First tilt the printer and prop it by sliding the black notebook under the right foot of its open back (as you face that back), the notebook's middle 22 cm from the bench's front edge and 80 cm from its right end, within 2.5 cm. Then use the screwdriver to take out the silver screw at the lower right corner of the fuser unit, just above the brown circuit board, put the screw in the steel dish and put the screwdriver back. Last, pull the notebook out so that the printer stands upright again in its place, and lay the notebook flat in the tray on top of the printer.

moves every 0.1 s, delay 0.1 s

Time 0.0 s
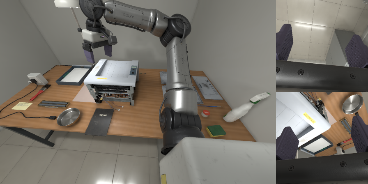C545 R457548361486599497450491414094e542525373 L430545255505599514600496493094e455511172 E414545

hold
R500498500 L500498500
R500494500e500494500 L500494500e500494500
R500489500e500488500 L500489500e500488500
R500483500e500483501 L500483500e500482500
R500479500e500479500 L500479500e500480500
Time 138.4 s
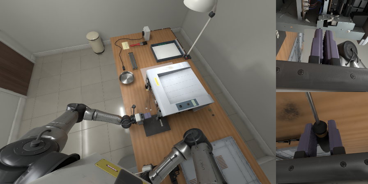C566 R523688202525597506478499598023e577634246 L522674287597501526501400500004e403642285 E524566

L471501548497486515500e476484502
L478502552496485517500e486483511
L480502555496484518500e495480522
L478503559496483520500e500475530
L476502559496485523500
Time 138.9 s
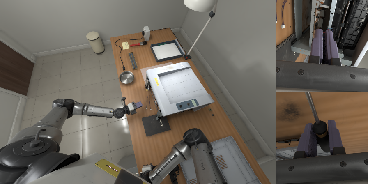C566 R523688201525597506478499598023e577634246 L506675314582529549528405510004e392629293 E524566

L474502557495489525500
L473501553495494527500
L473500548495499527500
L474499542494504527500
L474499538494507527500
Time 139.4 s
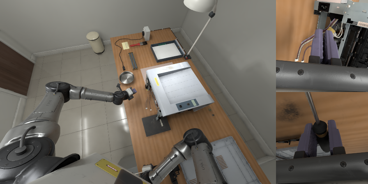C566 R522688202525597506478499598023e577634245 L494676339557561556561424521004e394613308 E524566

L474498535494508527500
L474498535494508526500
L474497535494508526500
L474497535494508526500
L477500536494508525500
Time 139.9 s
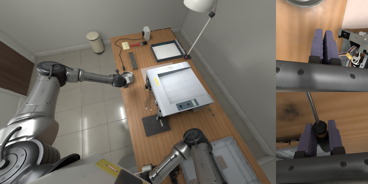C566 R522688202525597506478499598023e577634246 L480675358529586543591462516004e400591321 E524566

L481504538495507521500e530483514
L489511538497504514500
L496518537499502507500
L501521529499501503500
L503518521
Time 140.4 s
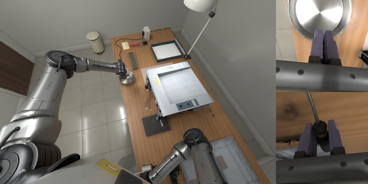C566 R522688202525597506478499598023e577634245 L472679379504594534599493508004e417587327 E524566

L502511512
L501505505
hold
hold
hold
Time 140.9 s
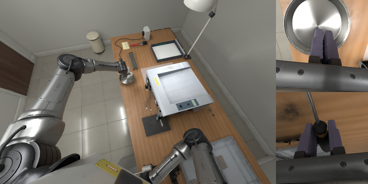C566 R522688202525597506478499598023e577634246 L473683384504594534599493508004e420590327 E524566

hold
L499508500
L499516500
L499524499
L500526499500499501500
L499526500
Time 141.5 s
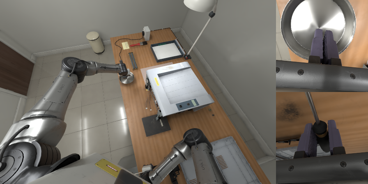C566 R522688202525597506478499598023e577634246 L473690384504594534599493508004e422594327 E524566

L500523500
L500520500
L500516500500500500516
L500510500
hold
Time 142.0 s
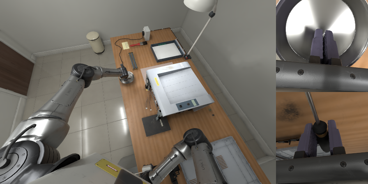C566 R523688202525597506478500598023e577634246 L472700384503594534599494509004e428603324 E524566

hold
hold
hold
hold
hold
R500507500 L500491500e497490503
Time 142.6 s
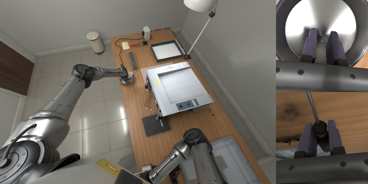C566 R522688202525597506478499598023e577634246 L472701384503594534599494509020e428603324 E524566

R500516500e504504493 L500481500
R500523500e506506488 L501467500
R499525501499499500500e506507487 L501460496500500500497
R499524500e507508484 L505458483
R499521500e509510481 L507465469
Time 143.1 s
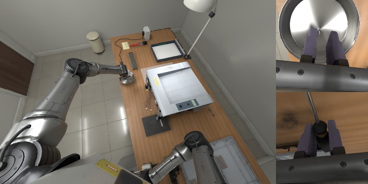C566 R522696201526597506477500597023e579637242 L473689383503594534599494509020e423594327 E524566

R500518498e510510478 L511476456
R500516499500501501527e509509479 L513487448500500500496
R501510500e506505486 L514492445
R501503501501500500500e502502494 L514493446
L514492446499500500500
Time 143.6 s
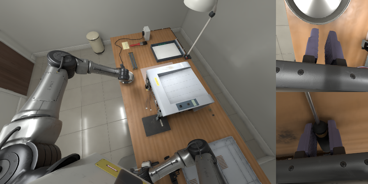C566 R522705201525597505478501598023e583641232 L478677361503594535599494509015e414585327 E524566

R500500500 L514493445
L515493445
R500499500 L517494446499499499500
R500492500e505501494 L520498447498497498500
R500483500e510502486 L523502448497495496500
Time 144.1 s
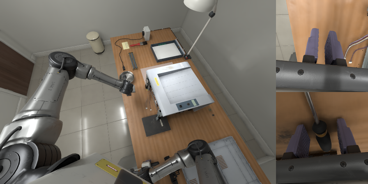C566 R522705202525597506477500597050e583641232 L486673334503594534599493509015e415587327 E524566

R501472500e515502480 L528507450496493494500
R502465503502500501500e514499486 L532511453495492492500
R506467514509499504500e517493494 L534513455495490491500
R511472526516497506500e525487492 L534513456495489490500
R516478537522496508500e536482482 L535513455494489490500
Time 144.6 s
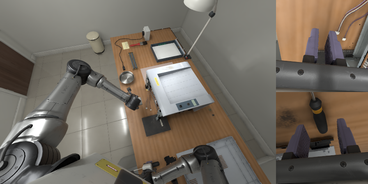C566 R523692204523597510477495597050e590640226 L500677309510595529596483523015e427599326 E524566

R518481542527496510500e543478471 L535514455494490490500
R520481546529496512500e546475463 L535514455494490491500
R520479547530495512500e545472457 L534513456495490491500
R520475547530495512500e540471452 L532512459495490491500
R520471545530495511500e534470449 L529511462496491491500
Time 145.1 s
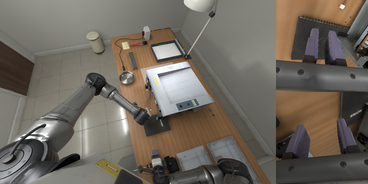C566 R532681225504585553476449583050e610629211 L518684286521595522586471542015e442616317 E524566

R520467543530495511500e528470451 L522509470496493493500
R520463540529495511500e523470464 L516506479497495495500
R518459538527495511500 L508503491
R517457538527495511500
R517458535526496510500 L500499500
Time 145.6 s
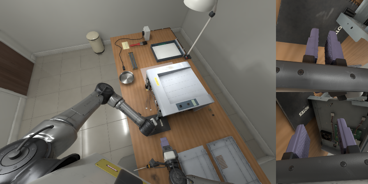C566 R542663246486548587484412546050e624614191 L528688272528594520577465554015e449626309 E524566

R516461532524496509500
R514466527520497508500e507485499
R512472522517497507500e504489503
R508480516512498505500
R505487510508499503500
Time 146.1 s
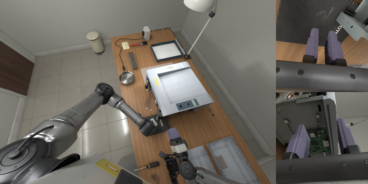C566 R550645262475509597497400508050e629605189 L528688272529594520577465553015e450626309 E524566

R503493505504500502500
R501497502502500501500
hold
hold
R498502509499500500500 L505506502
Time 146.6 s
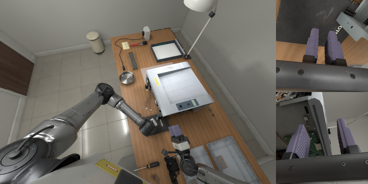C566 R551641265474500597500400500050e629604189 L528688272529594520577465553015e450626309 E524566

R496504519498500499500 L510512504
R494505529498500499500 L510514504
R493506533497501499500 L506513503
R493504531 L502512500500500501500
R493502526e495504525 L501512500
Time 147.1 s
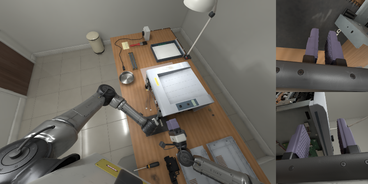C566 R549643275475503597499400503050e627607197 L531693273529594520577465553015e452628307 E524566

R495501522 L501511499
R495500519 L500511500
R497500511 L499512500
L499511500
L500507499
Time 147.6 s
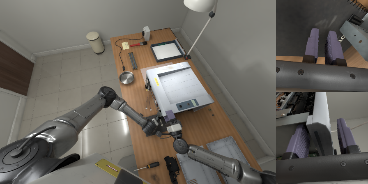C566 R547644286475504597499400504050e625609207 L532699273528594520578466553015e453630305 E524566

R500500500
hold
R500500500500500500460
R500500500500500500460
R500500500500500500460
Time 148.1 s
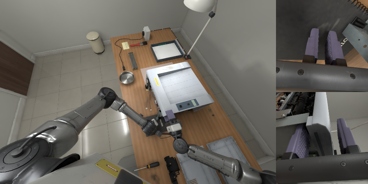C566 R547644286475504597499400504050e625609207 L531700273528594520578466553015e452631304 E524566

R500500500
hold
R500500500500500500460
R500500500
hold
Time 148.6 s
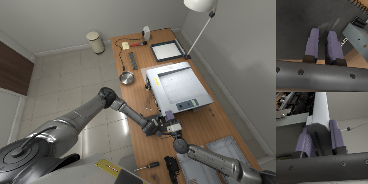C566 R547644286475504597499400504027e625609207 L532700273528594520578466553015e452631304 E524566

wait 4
R500498502500500500500
R500495504
R500493506499500500500
R499490509
R499487511
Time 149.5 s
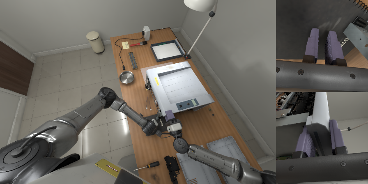C566 R547644286475505597499400505027e625609207 L531700273528594520578466553015e453631305 E524566

R499485513499500500500
R500482514
R501481515
R502483513
R502485511
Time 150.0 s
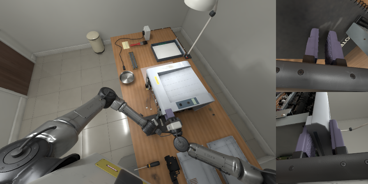C566 R546642288475508597499400508027e625608209 L531700273528594519578466553015e453631305 E524566

R503486510502500499500
hold
hold
R503487509 L503501504
L503507504
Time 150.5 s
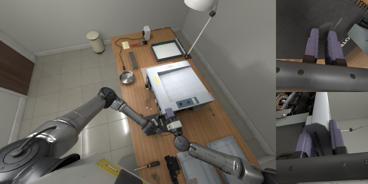C566 R546642288475508596499400508027e625608210 L531700273528594519578466553015e453631305 E524566

L503512504
L502510503
L502508504
L502507504
L501506503
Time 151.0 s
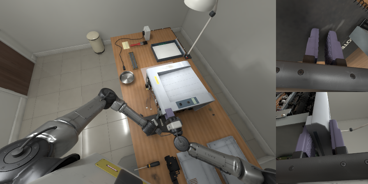C566 R546642288475508596499400508027e625608209 L531702273528594519578466553015e453632304 E524566

L495505502
L486505499
L474505496
L469505495
L466505496
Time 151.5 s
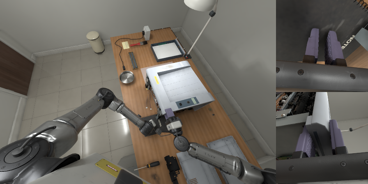C566 R546642288475508596499400508027e625608209 L526702271528594519578466553015e448632305 E524566

L466505497
L464505498
L463505500
L463506503
L463506505
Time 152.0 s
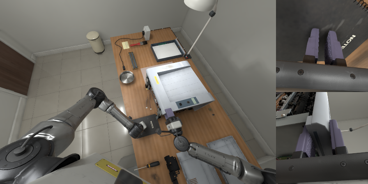C566 R546642288475508596499400508027e625608209 L509702268528594519577466553014e433632305 E524566

L463506506
L463505506
L468505506
L476506506
L486506505
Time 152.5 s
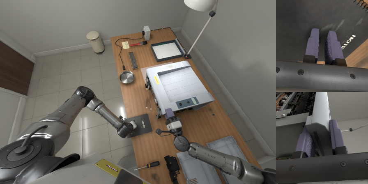C566 R546642288475508596499400508027e625608209 L492702269528594519577466553014e417629306 E524566

hold
hold
hold
R503489508 L498497503
R503492506503500499500 L497489503500500500531
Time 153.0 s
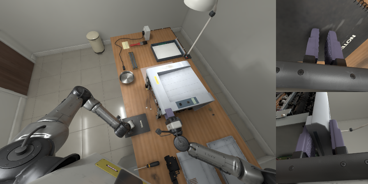C566 R546642288475508596499400508027e625608209 L489702270528594519577466553014e414628306 E524566

R503494504503500500500 L496482502502502496500
R503494505 L491482501504504493500
R503493505502500499500 L483487498506507487500
R503494504 L477492496508510483500
R502495504501500499500e502496503 L474494494509512481500e452488484
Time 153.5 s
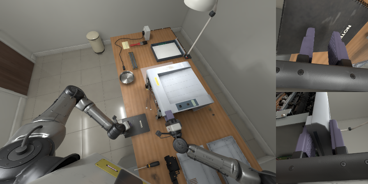C566 R546645285475504597500400504027e624610207 L482695268541588522576453546031e405625305 E524566

R502495504501500499500 L473494493510512480500e453486481
R502495504501500499500 L473494493510512479500
R502494504 L473495493510511479500
R502490503501499499500 L478499495509510479500
R502493501 L484505497509508478500
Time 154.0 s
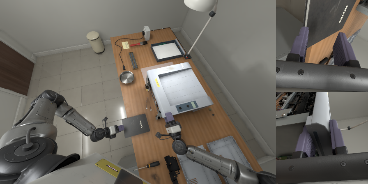C566 R547647284475502597500400502027e624611206 L468693263573564523561423521045e381619295 E524566

R502495499 L491512498509504477500e496511485
R502502497501500499528 L497517498508501476500
R502503497 L501518499507500475500
L500518498506501476500
R502503497500500500500 L499516498505501479500
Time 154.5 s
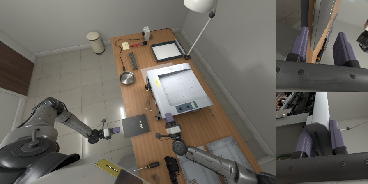C566 R547648283475501597500400501030e624612205 L464701262593526526525403506045e380625286 E524566

L499513499504500482500
L499509500503499487500
R500500499 L499506500502500492500
R503500492 L500503500502500496500
R505499482
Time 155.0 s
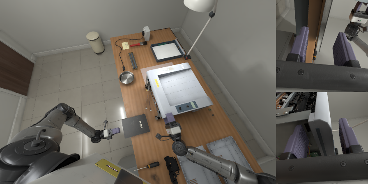C566 R547648282475501597500400501055e624612204 L463706262597501526501400500045e389636281 E524566

R508499469
R508498458e508490469
R505496450e508488466
R500493448e506489466
R495491449e503492468
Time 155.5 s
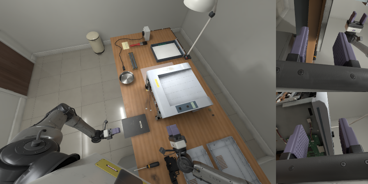C566 R550647263475501597500400501055e627608191 L463706262597500526500400499045e389637281 E524566

R492491454
R493492465
R495495476
R497497488
hold
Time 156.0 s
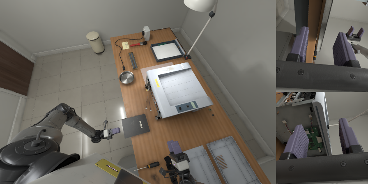C566 R547643244475501597500400501055e628605178 L463706262597500526500400499045e389636281 E524566

hold
R500500500
L501500500
L506500502
L512499504499501500500
L517499505499502500500
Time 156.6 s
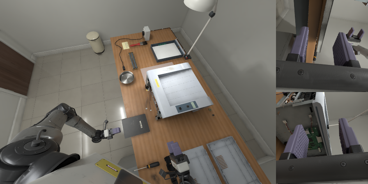C566 R547643244475501597500400501055e628605178 L465706262597500526500400500045e389636281 E524566

L520499505
L520499505
L519500505
L517500505
L515500504
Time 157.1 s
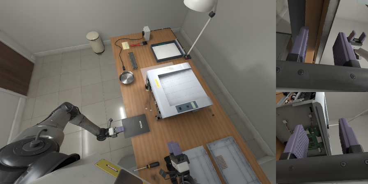C566 R547643244475501597500400501055e628605178 L474706265597500524500400500045e393638283 E524566

L509500502
hold
hold
L499500500500500500460
L500500500500500500460
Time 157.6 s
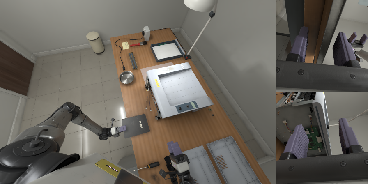C566 R547643244475501597500400501055e628605178 L477706266597500524500400500045e396639284 E524566

L500500500500500500460
hold
L500499500500500500465
hold
L500500500
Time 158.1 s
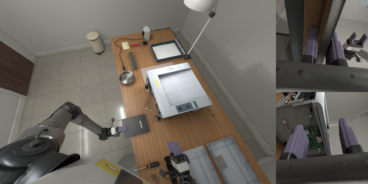C566 R547643244475501597500400501055e628605178 L477705266597500524500400500013e395639284 E524566

hold
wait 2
L499492500
L498482500e492489508
L497471501
L497465504
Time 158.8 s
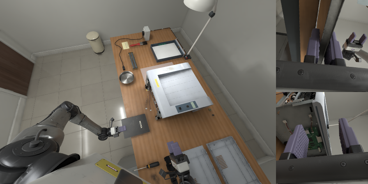C566 R547643244475501597500400501055e628605178 L477702265597502524502400501013e393636285 E524566

L497460511
L497456519
L497453526
L496451529
L496451529
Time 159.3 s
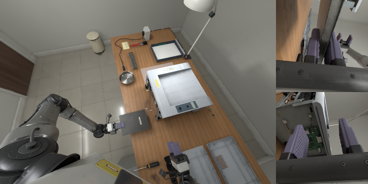C566 R547643244475501597500400501055e628605178 L475680274597502524502400501013e380619293 E524566

L496451530e480462511
L497451530
L498450531
L500451530
L504452530
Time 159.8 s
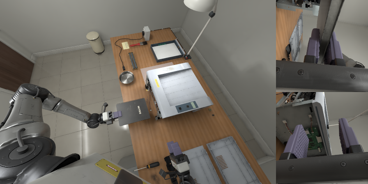C566 R547643244475501597500400501055e628605178 L474657287597502524502400501013e371602296 E524566

L512453530500499500500
L519455529500499501500
L528460527500499503500
L535464525499500503500e514492519
L542468522499500504500e525496527
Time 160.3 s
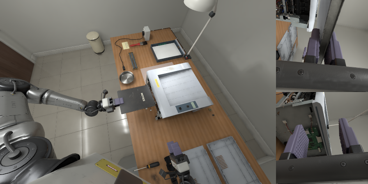C566 R547643244475501597500400501055e628605178 L483633304596507525507400502013e368589299 E524566

L546472520499500504500e533497533
L549477517499500505500e541495537
L550481516499500505500e549488540
L550484516499500505500e553485537
L550489516498500505500e555483533
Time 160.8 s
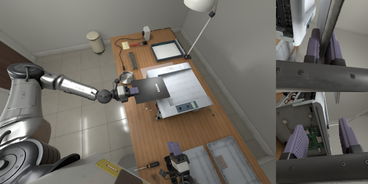C566 R547643244475501597500400501055e628605178 L504622312595516525516401504013e384586314 E524566

L548493515498500504500e553485527
L546497514499500503500e552486522
L545501513499500503500e549491517
L545503512499500503500
L545505512499500503500
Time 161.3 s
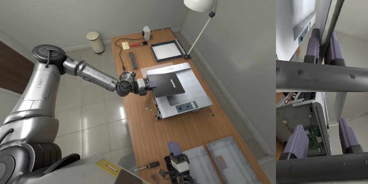C566 R547643244475501597500400501055e628605178 L529619320593526524525403507013e412577328 E524566

L545506512499500503500
L544507512499500503500
L544507512499500503500
L544507512500500503500e548495499
L542506511500500503500e545495497
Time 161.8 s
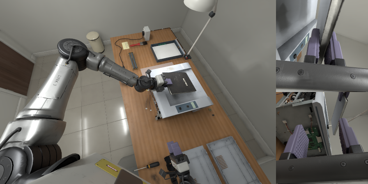C566 R547643244475501597500400501055e628605178 L552622326591533523532406509013e436574331 E524566

L534505509499500502500e536498496
L523505507499500501500e523501497
L511502504
hold
hold
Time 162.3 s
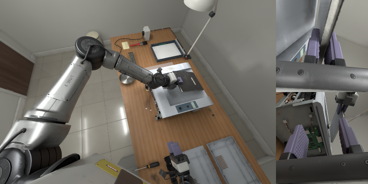C566 R547642244475501597500400501055e628604178 L567624330590538523537407510013e453571330 E524566

hold
L500504501
L500507501
L500510501501499499500
L500509501
